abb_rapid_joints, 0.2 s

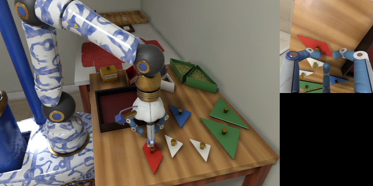R joints 4 -2 -32 115 0 67 -119, 329 -200 912, 0 2 -100, 13 99 2, 32, tips 0 -24 133, 21 12 133, -21 12 133. Torso joints 364. Base. Camera 208 -649 1384, 18 81 -56, 97 -23 -2
MoveAbsJ [4.3,-1.7,-32.5,115.5,0.0,66.5,-119.1], vmax, fine, tool0;
g_MoveTo 32.4;
Set_thumb [0.0,-24.1,132.6];
Set_index [20.9,12.4,132.7];
Set_middle [-21.1,11.9,132.7];
Set_torso [364.0];
Set_base [0.0,0.0,0.0];

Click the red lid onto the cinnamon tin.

MoveAbsJ [6.7,3.1,-34.8,113.7,2.3,63.8,-124.8], vmax, fine, tool0;
g_MoveTo 32.5;
Set_thumb [0.0,-24.0,132.6];
Set_index [20.7,12.4,132.8];
Set_middle [-21.0,11.9,132.8];
Set_base [-0.1,0.0,0.0];
